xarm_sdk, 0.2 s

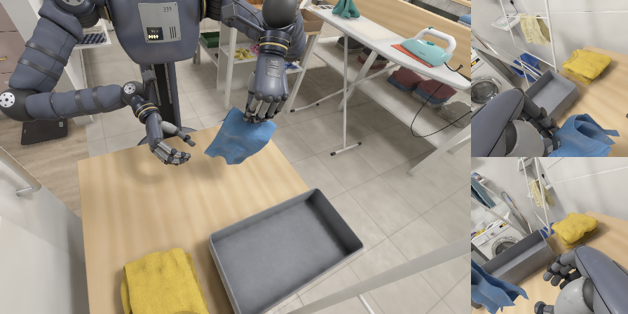R 546 -58 926, 54 74 -40, 81 -59 1, 31, tips 15 24 124, 21 69 125, 4 70 125, -13 70 122, -28 72 109. L 610 75 1061, -6 -16 -99, -94 34 0, 0, tips 15 -36 124, 21 -50 126, 4 -49 126, -13 -47 121, -27 -49 109. Base. Camera 929 -160 1389, -52 36 -77, 44 89 12
right.set_servo_cartesian([545.8, -58.5, 926.1, 179.2, -66.2, 54.5])
right.set_gripper_position(273)
right.move_thumb(15.4, 23.7, 124.2)
right.move_index(20.6, 69.3, 125.4)
right.move_middle(3.9, 69.8, 125.5)
right.move_ring(-12.7, 69.8, 121.7)
right.move_little(-27.6, 71.9, 109.4)
left.set_servo_cartesian([610.1, 75.3, 1061.3, -180.0, -9.9, -109.8])
left.set_gripper_position(0)
left.move_thumb(14.8, -35.8, 123.7)
left.move_index(21.3, -49.9, 125.5)
left.move_middle(4.2, -49.1, 125.7)
left.move_ring(-12.7, -46.9, 121.1)
left.move_little(-27.4, -48.9, 109.2)
base.move(0.0, 0.0, 0.0)

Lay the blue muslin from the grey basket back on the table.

right.set_servo_cartesian([549.8, -52.4, 926.4, 179.6, -67.8, 52.8])
right.set_gripper_position(275)
right.move_thumb(15.3, 23.8, 124.2)
right.move_ring(-12.6, 69.3, 121.6)
right.move_little(-27.4, 71.5, 109.3)
left.set_servo_cartesian([609.8, 74.9, 1061.6, -180.0, -9.9, -109.8])
left.move_thumb(20.3, -75.1, 102.6)
left.move_index(18.1, -25.1, 111.9)
left.move_middle(5.1, -36.1, 118.5)
left.move_ring(-12.7, -47.4, 121.5)
left.move_little(-27.2, -49.0, 109.2)
base.move(0.1, 0.0, 0.0)
